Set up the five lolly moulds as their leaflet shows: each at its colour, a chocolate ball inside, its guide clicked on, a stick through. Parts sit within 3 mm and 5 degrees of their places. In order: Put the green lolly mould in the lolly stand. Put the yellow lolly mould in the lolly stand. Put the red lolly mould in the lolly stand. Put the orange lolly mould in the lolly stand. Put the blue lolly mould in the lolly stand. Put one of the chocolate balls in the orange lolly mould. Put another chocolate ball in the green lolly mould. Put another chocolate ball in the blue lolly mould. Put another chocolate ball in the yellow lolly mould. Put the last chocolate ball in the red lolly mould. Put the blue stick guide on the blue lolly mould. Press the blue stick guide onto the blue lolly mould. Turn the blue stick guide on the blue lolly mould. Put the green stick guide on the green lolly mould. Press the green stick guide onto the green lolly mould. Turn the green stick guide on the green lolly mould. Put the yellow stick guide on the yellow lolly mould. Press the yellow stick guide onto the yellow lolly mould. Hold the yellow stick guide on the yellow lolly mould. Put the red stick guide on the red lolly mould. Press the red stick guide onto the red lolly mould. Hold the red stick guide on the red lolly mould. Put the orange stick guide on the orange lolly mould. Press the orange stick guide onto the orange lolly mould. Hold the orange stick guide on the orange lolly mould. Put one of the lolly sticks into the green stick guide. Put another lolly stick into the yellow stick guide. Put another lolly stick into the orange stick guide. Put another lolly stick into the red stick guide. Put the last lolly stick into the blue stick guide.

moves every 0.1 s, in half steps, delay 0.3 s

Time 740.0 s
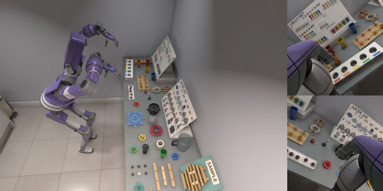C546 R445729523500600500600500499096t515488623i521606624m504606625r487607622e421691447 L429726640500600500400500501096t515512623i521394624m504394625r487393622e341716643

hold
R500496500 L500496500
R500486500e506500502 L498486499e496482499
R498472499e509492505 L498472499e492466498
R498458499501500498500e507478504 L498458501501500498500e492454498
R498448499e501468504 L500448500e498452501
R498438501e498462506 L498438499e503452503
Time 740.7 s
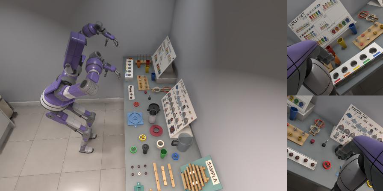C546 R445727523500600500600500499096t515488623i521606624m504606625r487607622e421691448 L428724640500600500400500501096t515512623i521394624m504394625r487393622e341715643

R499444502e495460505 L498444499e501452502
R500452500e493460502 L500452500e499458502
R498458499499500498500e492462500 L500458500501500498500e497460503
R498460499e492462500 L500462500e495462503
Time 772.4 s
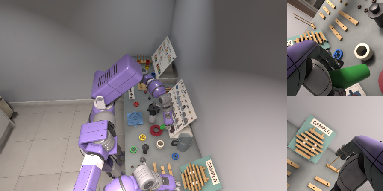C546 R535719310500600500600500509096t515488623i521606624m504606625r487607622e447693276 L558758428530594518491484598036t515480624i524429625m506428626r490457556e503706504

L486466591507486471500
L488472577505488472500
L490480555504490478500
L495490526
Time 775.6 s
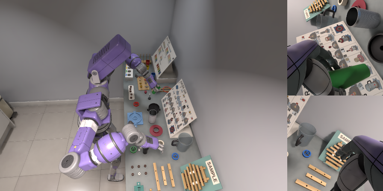C546 R519719360500600500600500509096t515488623i521606624m504606625r487607622e431693325 L539745511559574531469485594036t515480624i524429625m506428626r490457556e455699573

Lt501485497m500508497 B490543500
B491543500
B490543500
B490542500
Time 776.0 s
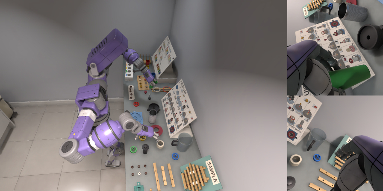C546 R514719376500600500600500509096t515488623i521606624m504606625r487607622e425693342 L534745527559574531469485594036t514481625i524430625m506429625r490457556e450699590

B491541500
B491541500
Lt502485497 B491541500
B491539500
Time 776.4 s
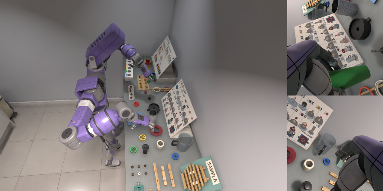C546 R508719394500600500600500509096t515488623i521606624m504606625r487607622e420693359 L528745545559574531469485594036t514481625i524430625m507429625r490457556e444699607

B491539499
B491537499
B492535500
B493533500
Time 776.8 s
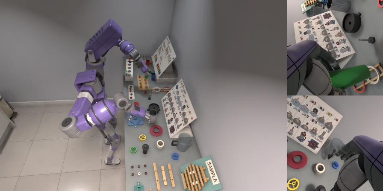C546 R503719410500600500600500509096t515488623i521606624m504606625r487607622e415693375 L523745560559574531469485594036t515481625i524430625m507429625r490457556e439699623

B493531500
B493530500
B493528500
B494526500
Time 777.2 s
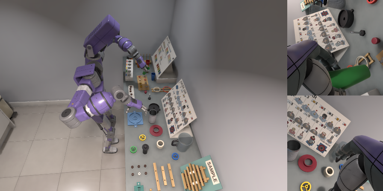C546 R498719424500600500600500509096t515488623i521606624m504606625r487607622e410693389 L518745575559574531469485594036t515481625i524430625m507429625r490457556e435699637

B495524500
B495521500
B496519500
B496516500
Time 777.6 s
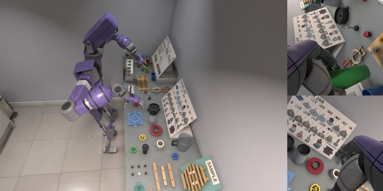C546 R494719435500600500600500509096t515488623i521606624m504606625r487607622e406693401 L514745586559574531469485594036t515481625i524430625m507429625r490457556e431699649

B497514500
B497511500
B498509500
Lt502485497m499508498 B499506500
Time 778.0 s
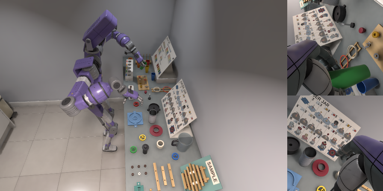C546 R491719443500600500600500509096t515488623i521606624m504606625r487607622e403693408 L512745594559574531469485594036t515481625i524430625m507429625r490457556e428699656

B499504500
hold
hold
hold
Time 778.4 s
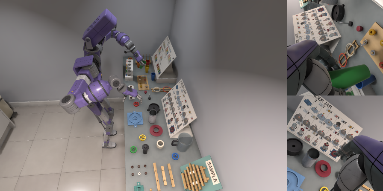C546 R490719447500600500600500509096t515488623i521606624m504606625r487607622e402693412 L511745598559574531469485594036t515481625i524430625m507429625r490457556e427699660

hold
hold
hold
hold
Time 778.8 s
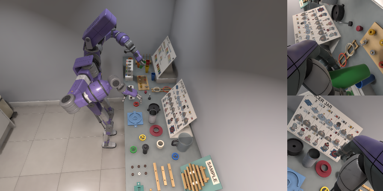C546 R490719447500600500600500509096t515488623i521606624m504606625r487607622e402693413 L510745598559574531469485594036t516481625i524430625m506429625r490457556e427699661

L496526518501496492500
L490554537502492484500
L477580552504492480500
L462584558504492478500
L442574554504492478500
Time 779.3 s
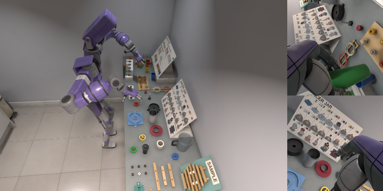C546 R490719447500600500600500509096t515488623i521606624m504606625r487607622e402693413 L511746599560573532468486594036t516481625i524430625m506429625r490457556e426699661

L429556547504492478500
L414530533504492478500
L397510526504490478500
L396494516504492478500
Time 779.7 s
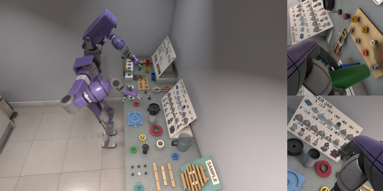C546 R490719447500600500600500509096t515488623i521606624m504606625r487607622e402693413 L503762611568563538460489591036t516481625i524430625m506429625r490457556e413700663

L407490507502494480500
L429498503502494484500t500485497i499507498m500507498
L452512501501494486500
L474514499
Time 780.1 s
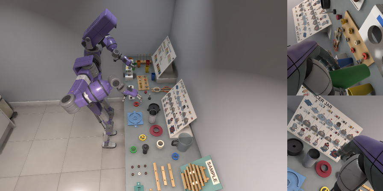C546 R490719447500600500600500509096t515488623i521606624m504606625r487607622e402693413 L484765617574552543453493588036t516481624i524430625m506429625r490457556e401692664

L490508499
hold
hold
hold
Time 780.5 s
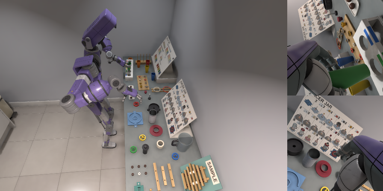C546 R490719447500600500600500509096t515488623i521606624m504606625r487607622e402693413 L473766617577544546450497586036t515481624i524430625m506429625r490457556e399690664

hold
L502504500501500506500
L504510498503500510500
L504520498501500508500
L500532498
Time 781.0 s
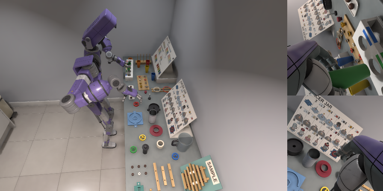C546 R490719447500600500600500509096t515488623i521606624m504606625r487607622e402693413 L473767617577545546450497586036t515481624i524430625m506429625r490457556e399690664

L498544500
L500550500
L498548500
L498542500
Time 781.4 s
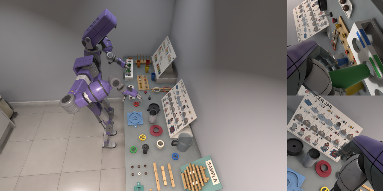C546 R490719447500600500600500509096t515488623i521606624m504606625r487607622e402693413 L473772617574548547450494586036t515481624i524430625m506429625r490457556e400693664

L496530500
L498520502t505487498i499506499m500509498
hold
hold
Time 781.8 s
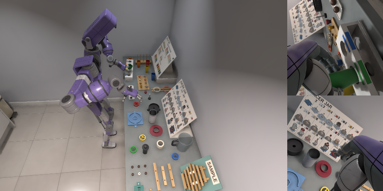C546 R490719447500600500600500509096t515488623i521606624m504606625r487607622e402693413 L474780617575547547450494586032t512478624i523432624m506429625r490457556e403700663

Lt507487498m499510497
hold
hold
hold
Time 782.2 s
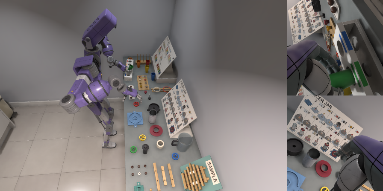C546 R490719447500600500600500509096t515488623i521606624m504606625r487607622e402693413 L474781617575547547450494586031t512478624i523433624m507429626r490457556e404702663

L504494498500500498500
L508488499501500494500t499486497m500506497
L506490501501500486500
L500494500502500476500
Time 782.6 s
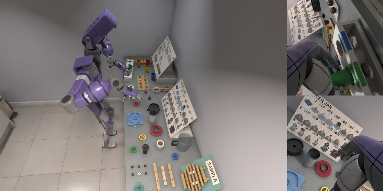C546 R490719447500600500600500509096t515488623i521606624m504606625r487607622e402693413 L473782617574548547450494586031t518478625i523433625m506431625r490457556e403702663

L492500499505500470500
L490502499505500468500
L488506499503500466500t499487497i500505499m500507498
L488506499503500466500
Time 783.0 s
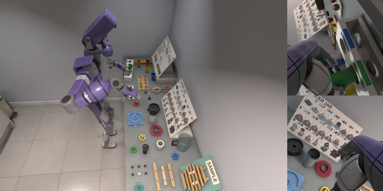C546 R490719447500600500600500509096t515488623i521606624m504606625r487607622e402693413 L474780617580538547449499586031t516478624i523433625m506431625r490457556e404704663

L488508497503500468500
L490510499503498472500
L494512499502498480500
L496514500501500490500
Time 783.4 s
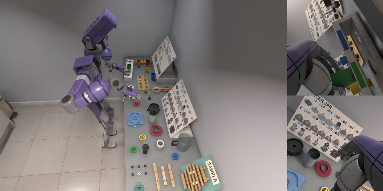C546 R490719447500600500600500509096t515488623i521606624m504606625r487607622e402693413 L472780617586518548450508586031t516478624i523433625m506431625r490457556e405712661

L498514500
L500514500500500498500
L500512500
L500510500
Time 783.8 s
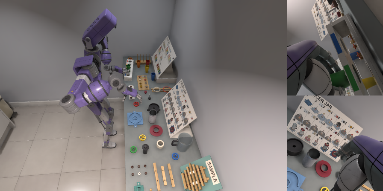C546 R490719447500600500600500509096t515488623i521606624m504606625r487607622e402693413 L471782616588506548452514586031t515478624i523433625m506430625r490457556e406720658

L500506500
hold
hold
L500500500503500506500
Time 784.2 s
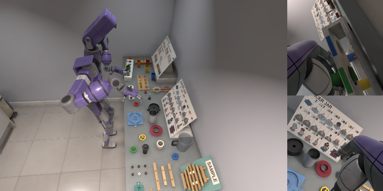C546 R490719447500600500600500509096t515488623i521606624m504606625r487607622e402693413 L471784616587506548452514586031t515478624i523433625m506430625r490457556e406722657

L502500500505500513500
L502500500505500515500
L502500500505500513500
L500500500503500508500
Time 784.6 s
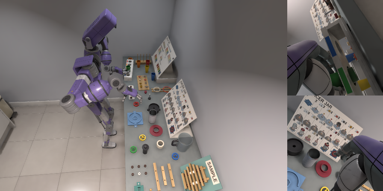C546 R490719447500600500600500509096t515488623i521606624m504606625r487607622e402693413 L471784616587508548451511586031t515478624i523433625m506430625r490457556e406722657

hold
L500500500
hold
Lt499490498i500504499m500506498
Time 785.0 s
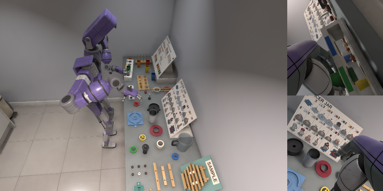C546 R490719447500600500600500509096t515488623i521606624m504606625r487607622e402693413 L471785616586513549450505587031t515478624i523433625m506430625r490457556e405719658

Lt500497500i500501500m500502500
Lt500501500i500499500m500499500
Lt500501500i500498500m500499500
Lt500501500i500498500m500498500
Lt500502500i500497500m500498500
Lt500505500i500494501m500494500r500501502
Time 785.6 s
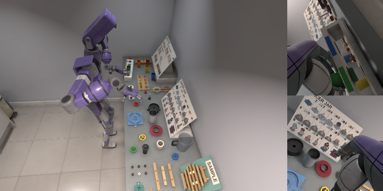C546 R490719447500600500600500509096t515488623i521606624m504606625r487607622e402693413 L471785617586513549450506587033t515479625i524432625m506430626r490457556e405718658

Lt500505500i500493501m500494500r500501505
Lt500503500r500503506
Li500497500r500502506
Lr500501505
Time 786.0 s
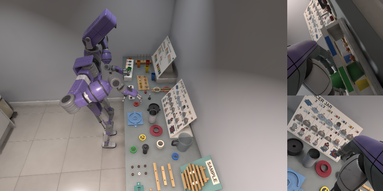C546 R490719447500600500600500509096t515488623i521606624m504606625r487607622e402693413 L471785617586513549450506587040t515482625i524428625m506426626r490457556e405718658

hold
Lr500500502
L500498500
hold
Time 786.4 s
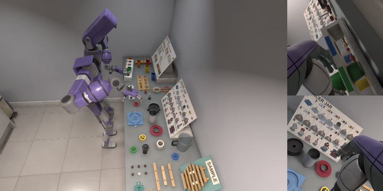C546 R490719447500600500600500509096t515488623i521606624m504606625r487607622e402693413 L471785617586513549450506587048t515485625i524422626m506422626r490460564e405718658

hold
hold
L504494504495500510500t500504500i500496500m500496500
L505488507490500521500
L507484509485500527500t500503500
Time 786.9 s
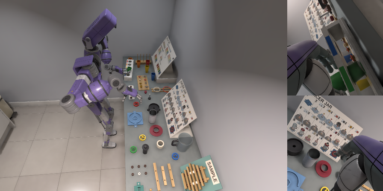C546 R490719447500600500600500509096t515488623i521606624m504606625r487607622e402693413 L471784616586513549450506587048t515485625i524422626m506422626r490460566e405718659

L505486507485500529500
L507486507485500527500
L507486507485500525500
L504492504490500515500
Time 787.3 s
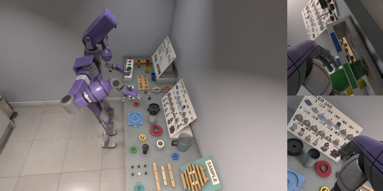C546 R490719447500600500600500509096t515488623i521606624m504606625r487607622e402693413 L472783618584526548450505586055t515488625i524419626m506418626r490460566e404712661

hold
L500500500
L500500500500500500500
hold
